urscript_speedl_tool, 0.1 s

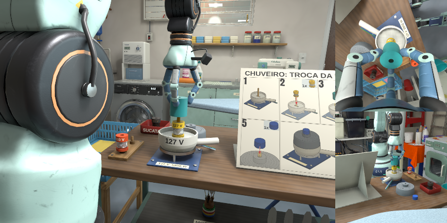R 35 106 647, 0 100 0, -97 0 -24, 44, tips 0 -30 146, 26 16 146, -26 14 146. Base. Camera 1079, 0 21 98, 100 -2 0

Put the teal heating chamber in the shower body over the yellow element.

speedl(in_tool([-0.001, -0.001, 0.046, 0.00, 0.00, 0.00]), a=5)
rq_move(203)
set_thumb([0.000, 0.000, 0.000])
set_index([0.000, 0.000, 0.000])
set_middle([0.000, 0.000, 0.000])
set_base([0.000, 0.000, 0.00])
